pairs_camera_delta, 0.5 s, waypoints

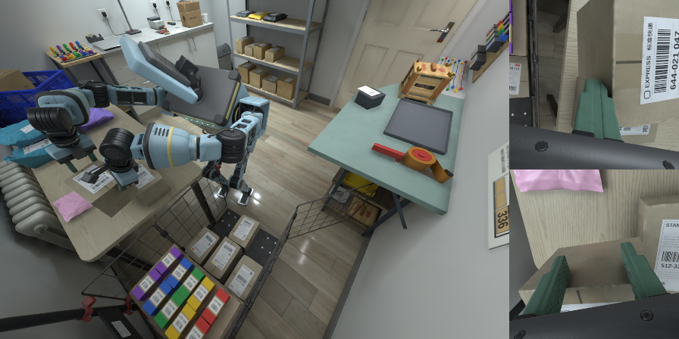R -638 -3 682, -13 72 69, 49 -56 67, 54. L -461 62 625, -44 62 65, -69 -70 20, 0. Base. Camera 1490, -2 -64 -77

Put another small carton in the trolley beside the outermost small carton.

R: position x=-44 y=-35 z=+28 rotation rx=-0.3 ry=-9.0 rz=-11.3 grip=-1 | L: position x=-39 y=-80 z=+61 rotation rx=-0.4 ry=-11.3 rz=-7.2 grip=+1 | base forward=+0 left=+0 turn_left=+0.0
